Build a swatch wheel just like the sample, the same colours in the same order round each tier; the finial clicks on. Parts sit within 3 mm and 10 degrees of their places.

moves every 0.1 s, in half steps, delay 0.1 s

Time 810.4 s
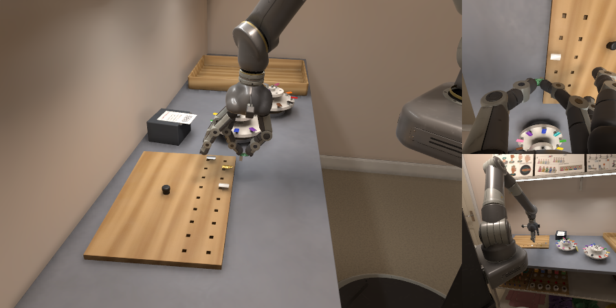C530 R514614461495600500400495507005t500484676i530600674m500512679r470600673e569472419

R534488619502500496500
R534486619e493504558
R536486616500502498500
R536488616500502496500
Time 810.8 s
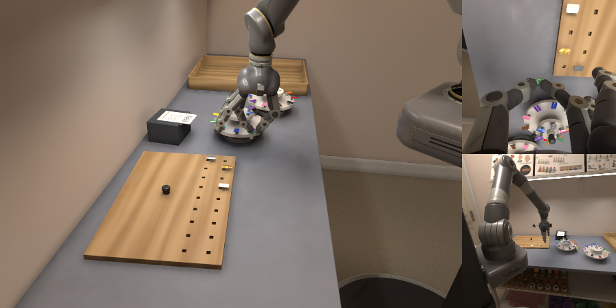C530 R522611487497600500400497508005t500484676i530600674m500512679r470600673e568472433

R536488618502500496500
R536488618
R536488616500500498500e497520564
R536490618500500498500e495526564
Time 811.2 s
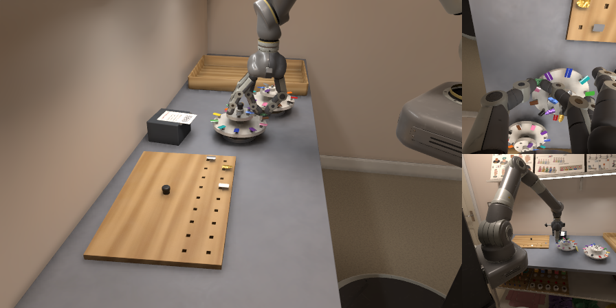C530 R529609511499600500400499508005t500484676i530600674m500512679r470600673e568474445

R534492619502500498500e497528568
R536494618502500498500e500530572
R538494618e502536574
R536498618500500498500
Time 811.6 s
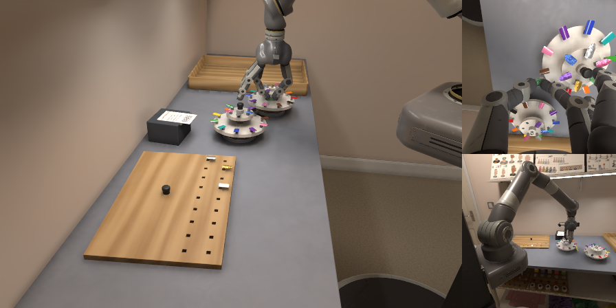C530 R538607540501600500400501507005t500484676i530600674m500512679r470600673e567483464

R536500616
R536500618502500498500
R536500616
R534502615502502498500
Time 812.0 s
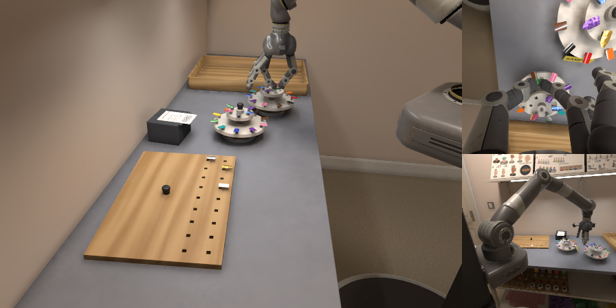C530 R546607567503600500400503507005t500484676i530600674m500512679r470600673e570494483

R533502609
R526502585e519556559
R519500557502500500500
R507498528
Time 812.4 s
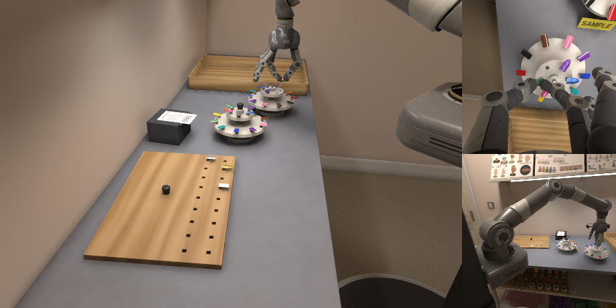C530 R552607586505600499400505508005t500484676i530600674m500512679r470600673e575507496

hold
hold
hold
R498514498500492500500
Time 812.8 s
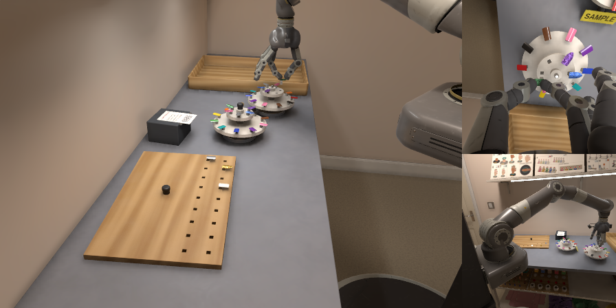C530 R552607587505600500400505508005t500484676i530600674m500512679r470600673e575507497

R498526496500488500500
R500526498500492500500
R500518500
R500514500
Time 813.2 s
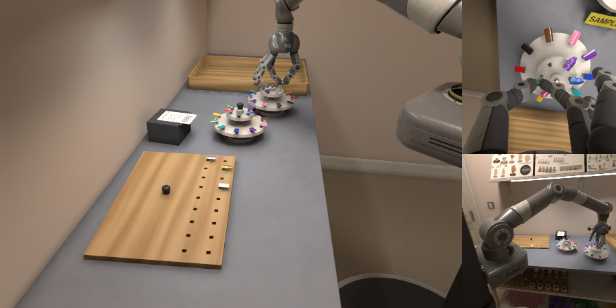C530 R552612587505600500400505502005t500484676i530600674m500512679r470600673e575509497

R500512498
R500510498
R500510500
hold
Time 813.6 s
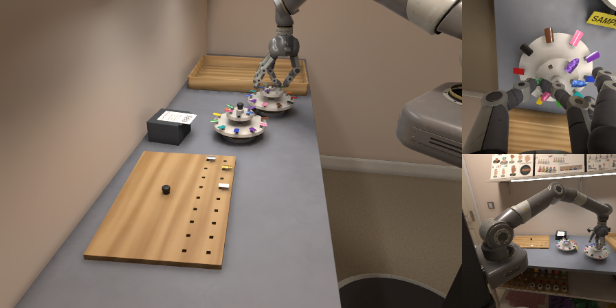C530 R552615586504600500400504502005t500484676i530600674m500512679r470600673e575510498

R500502500
hold
hold
R500500502498492500500
R500500506498482500500
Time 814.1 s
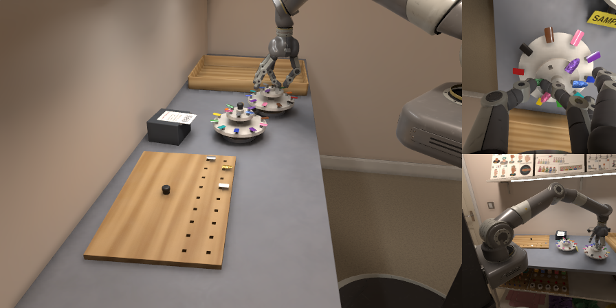C530 R552615586504600500400504502005t500484676i530600674m500512679r470600673e575510498

R498500510500470500500
R499500512500458500500
R497500516500448500500
R493500520500440500500
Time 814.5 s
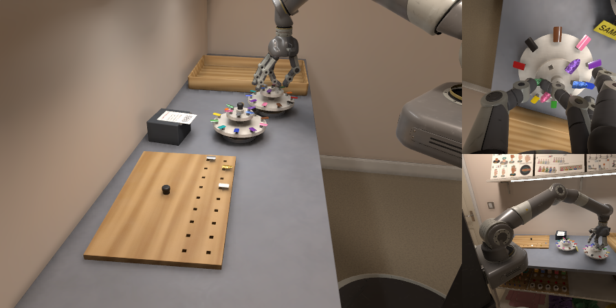C530 R552615588505600501402505479005t500484676i530600674m500512679r470600673e577511500

R491500518500438500500
R491500516500438502500
R491498514500444502500e508508510
R491500512500454500500
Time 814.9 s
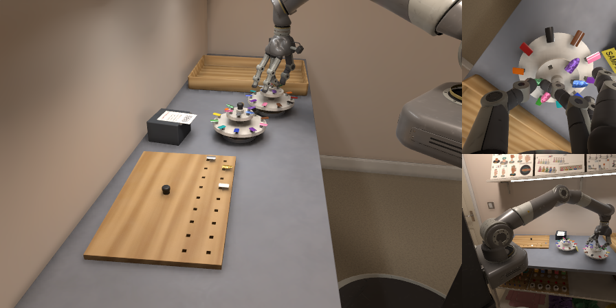C530 R550615593503600502426504433005t500484676i530600674m500512679r470600673e581514504

R490500508502466500500
R496500504500480500500
R498498502500490500500t500503498i500507496m500495497r500506497
Rt500499499i500516490m500502498r500517490
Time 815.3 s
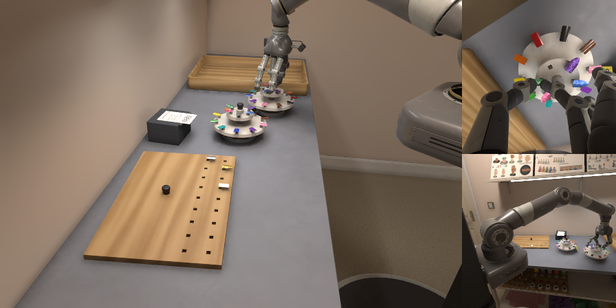C530 R548615595503600503444504418005t500484676i530600674m500512679r470600673e581515505

Rt500496500i500523484m500506500r500519487
Rm500506500r500516489
Ri500511492r500510491
Rr500506495
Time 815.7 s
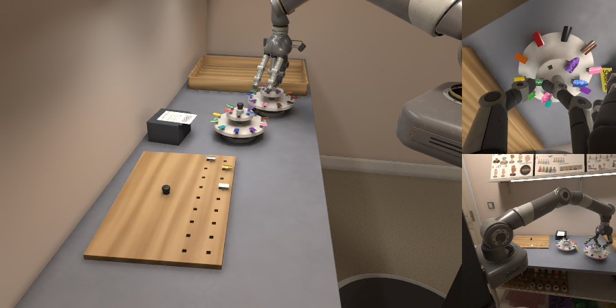C530 R548615595503600504444505417012t500481676i530620660m500516678r470619662e581515505

hold
hold
R500478496
R497458488500504500500i500502498
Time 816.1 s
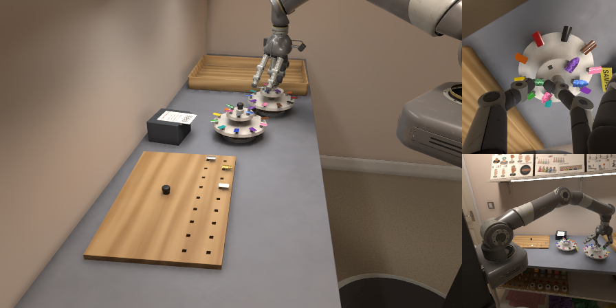C530 R548615594503600503444505417015t500480676i530623658m500518678r470625657e581514505

R486450463500510502500
R475458435498516502500
R463476408496522500500
R459494394496526500500e465442430
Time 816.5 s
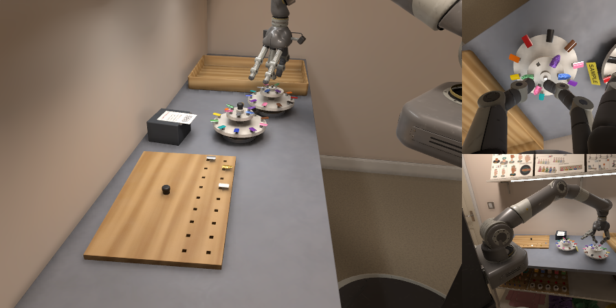C530 R545606587502600503438503422015t500480676i530623659m500518678r470625657e579503498

R457506388498526502500
R456510386498526502500
R459512388496528502500
R459514388496528502500
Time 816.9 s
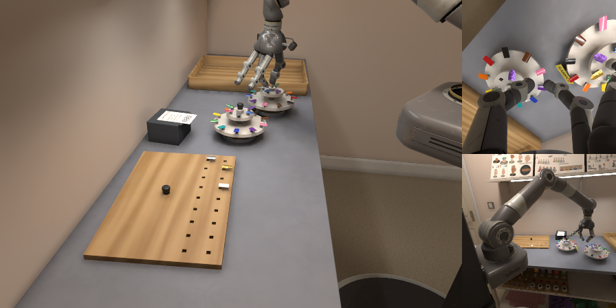C530 R534607559500600501422501438015t500480676i530623659m500518678r470625657e572488479

R457514388496526502500e475474431
R457512388496526502500e475478429
R457512388496526502500
R459514388498526502500
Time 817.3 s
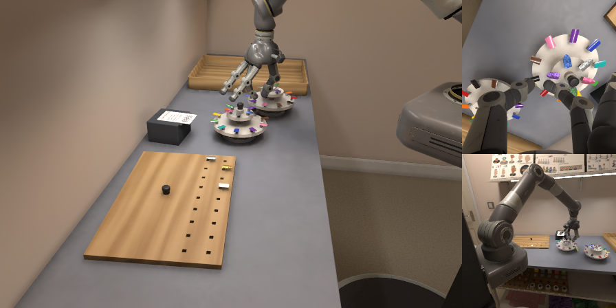C530 R525610533498600499410498456015t500480676i530623659m500518678r470625657e567483463

R459518388498526502500
R459522388498526502500e481492433
R457526390498526504500e481498433
R459532392498526504500e481504435
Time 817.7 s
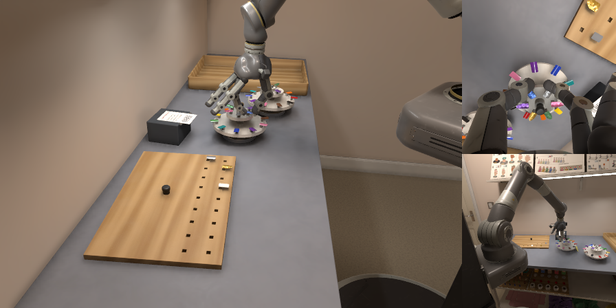C530 R516613511496600499404496473015t500480676i530623659m500518678r470625657e564480452

R461536394498526504500e479510437
R461540394498524504500
R461542398500522502500
R465540408500522502500
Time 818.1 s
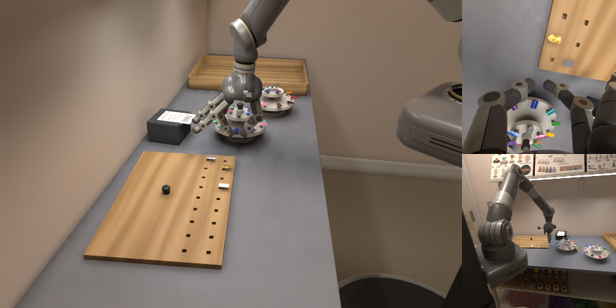C530 R507621487493600499400493493015t500480676i530623659m500518678r470625657e559482437

R472530427500518504500
R484522451500512502500
R491510476
hold
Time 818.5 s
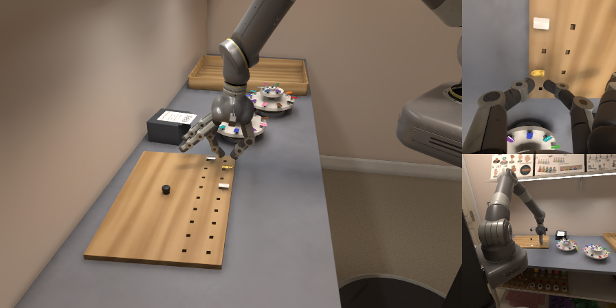C530 R501629471492600501401492507015t500480676i530623659m500518678r470625657e556486426

hold
hold
R502512500
R502524500
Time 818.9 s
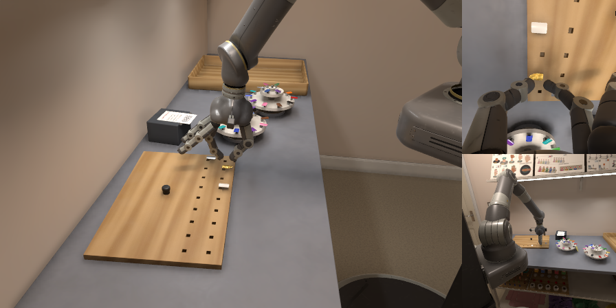C530 R501629470492600501401492507015t500480676i530623659m500518678r470625657e555487426

R500524500
R500516500500500502500t500504500i500502498m500496500
R502510500t500505500m500495500e496508500
R502506500t500505500
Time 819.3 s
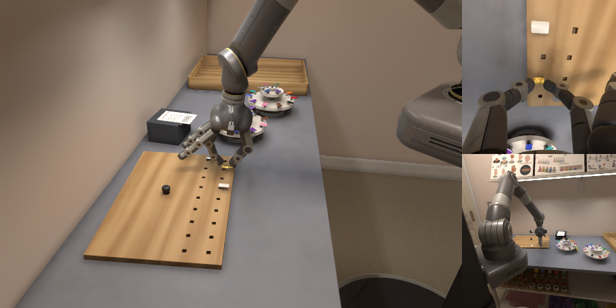C530 R501634470492600501401492507014t500481676i530623659m500518678r470625657e554489427

Rt500505500m500495500
R500500500t500502500m500495500
Rt500500499m500495500
Rt500503498i500502498m500496498r500499501
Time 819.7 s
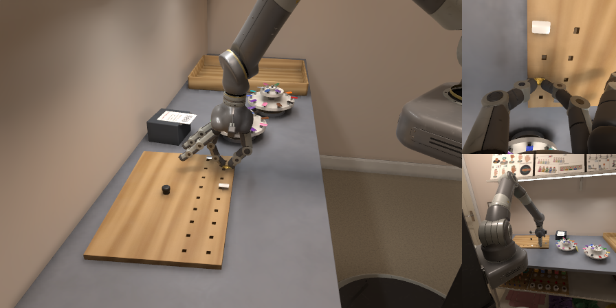C530 R501634470491600501401491507006t500485676i530622660m500513679r470625657e554490427

Rt500506497i500498501m500493496r500493506
Ri500495504
Rt500506498i500494505r500492506
R500496500i500496503r500492506
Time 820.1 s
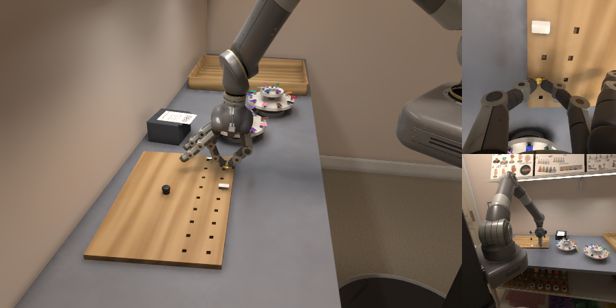C530 R501634470491600501401491507006t500484676i530615665m500513678r470619662e554490427

R500488502r500492506
R500468504i500498501r500492505
R504448510i500497502r500492505
R516430535500500498500i500496503r500493504
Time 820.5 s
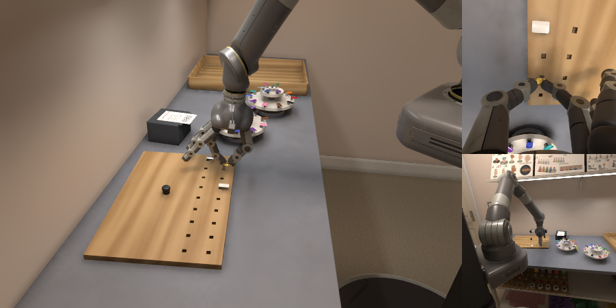C530 R501631470491600501401491507006t500485676i530612667m500514678r470610668e555488426

R529424563i500495503r500492504
R538438590498500496500i500498501e524470539
R547456606e514486549
R550468614500500496500i500498501e511494558
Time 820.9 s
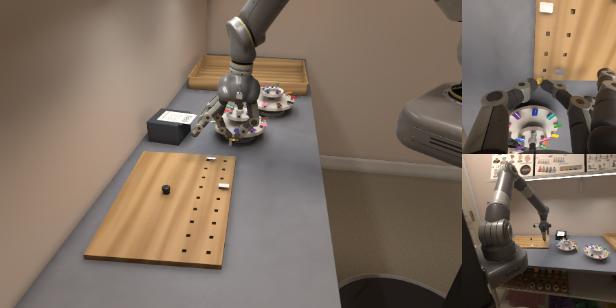C530 R508615486493600500401493507005t500485676i530607670m500514678r470601673e562479434

R550472616500500494500
R550474616
R550476616500502496500i500497501
R550476614502502496500
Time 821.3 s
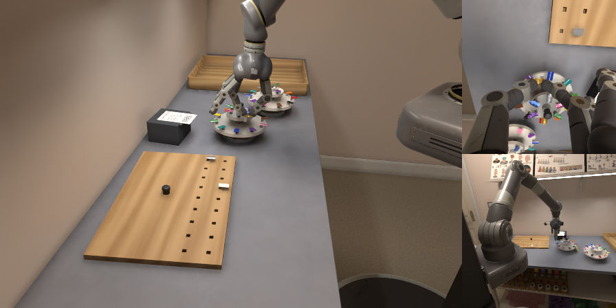C530 R518609509495600500400495507005t500485676i530605671m500514678r470600673e564478445

R550476614502500496500i500497501e505516560
R550478614500500496500i500497502e503522562
R552482616500500496500e507526568
R552488616500500496500e510532574
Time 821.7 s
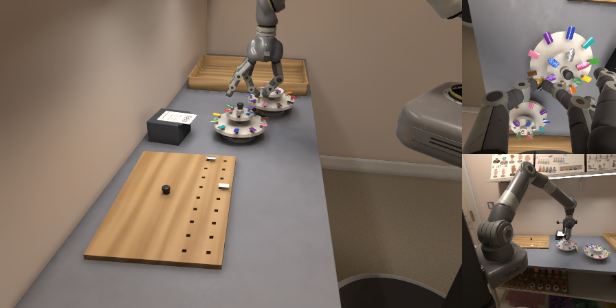C530 R530603538499600500400499508005t500485676i530601673m500514678r470600673e566483464

R550494616e512538576
R550504618502500496500
R552512616502500496500
R549518612
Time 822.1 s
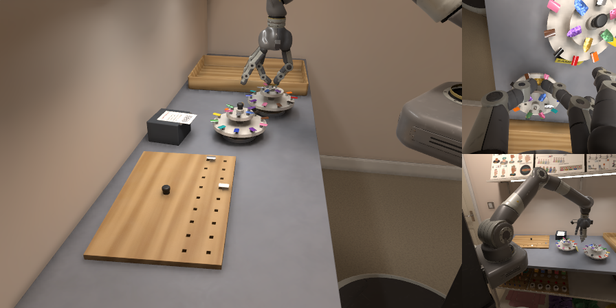C530 R542603564502600499400502507005t500485676i530600674m500514678r470600673e569494482

R547520606502500498500
R538518584
R525512557502500498500
R511504527
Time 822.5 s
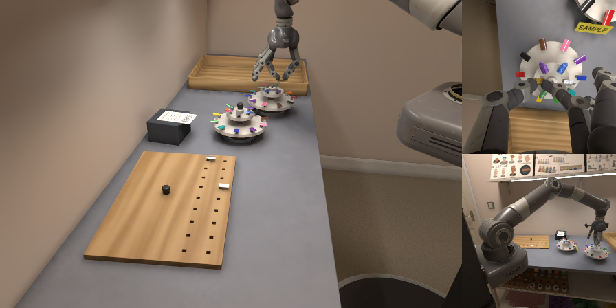C530 R551607583504600499400504507005t500485676i530600674m500514678r470600673e574504494

hold
hold
hold
R500514500500496500500
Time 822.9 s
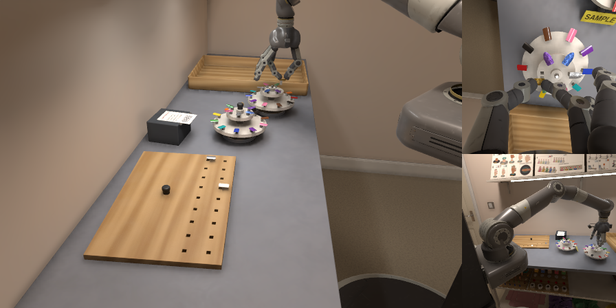C530 R552607587505600500400505507005t500485676i530600674m500514678r470600673e575507497

R500526498500492500500
R500528498
R498520498e492512500
R498514500e494512500
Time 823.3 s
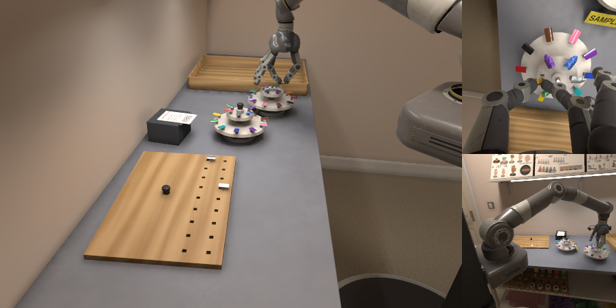C530 R552612587505600500400505504005t500485676i530600674m500514678r470600673e574510498

R498510500e498506500
R502510500e498506504
R500512500
hold
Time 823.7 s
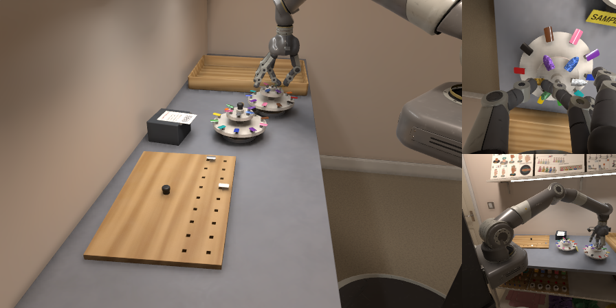C530 R552615587505600500400505504006t500485676i530600674m500514678r470600673e574511498

R500502500
hold
hold
hold
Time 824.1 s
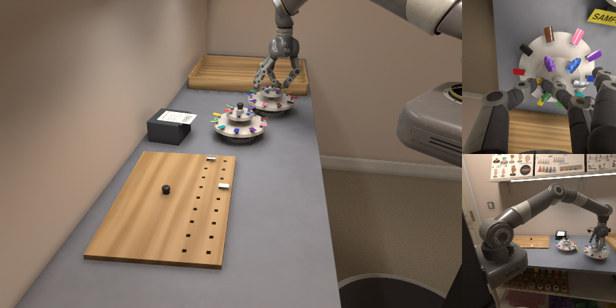C530 R552615587505600500400505504006t500485676i530600674m500513678r470600673e574511498

Ri500500499
Rt500503499i500506496m500495498r500506497
Rt500498499i500516490m500500499r500514492
Rt500495500i500520487m500504500r500521486
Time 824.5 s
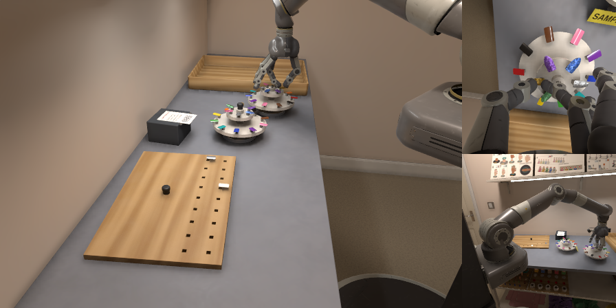C530 R552615587505600500400505504006t500484676i530606670m500513678r470606670e574511498

Rt500495500i500519487m500505500r500519487
hold
hold
hold
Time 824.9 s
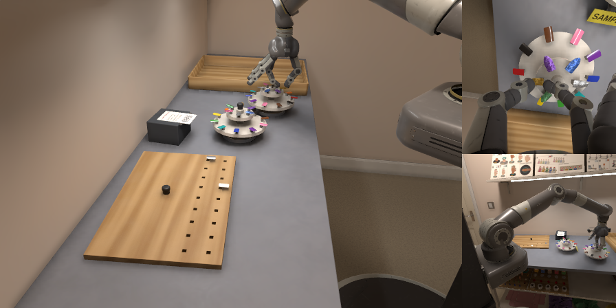C530 R552615587505600500400505504015t500480676i530624658m500518678r470624657e574511498

hold
R500474500t500491500m500509500
R498450494
R487442475t500492500
R472452453
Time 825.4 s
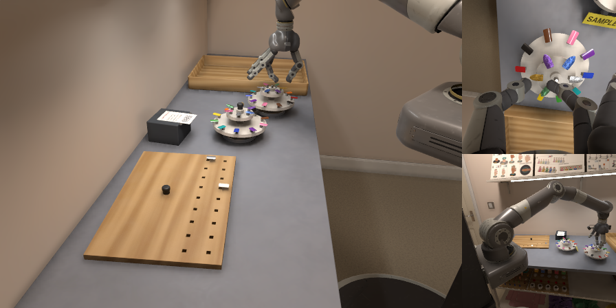C530 R552608586504600500400504504029t500473676i530624658m500525678r470624657e574508497

R452476424
R439498401498500502500e464456428
R435508391e464462424
R435508391500500500500e468466423
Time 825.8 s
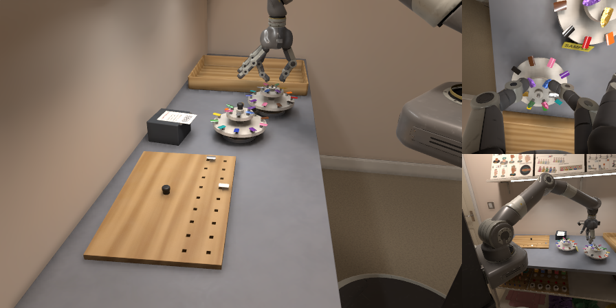C530 R540604567503600500400503504033t500470676i530624658m500527678r470624657e569497484

R435508391500500500500e470472425
R433510391e474476427
R433510391e477482431
R435510389498498502500e481484431
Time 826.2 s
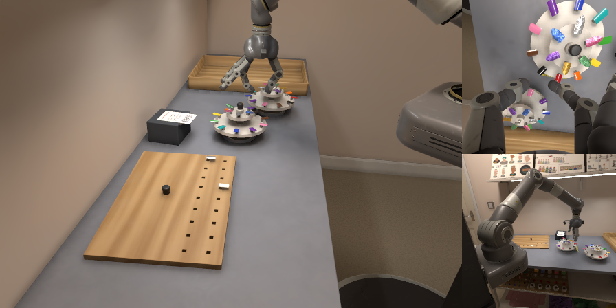C530 R525607543503600500400503504033t500470676i530624658m500527678r470624657e563490467

R435508389e483486431
R435508391500500502500e483492433
R433510391e485496435
R435510389e485500437
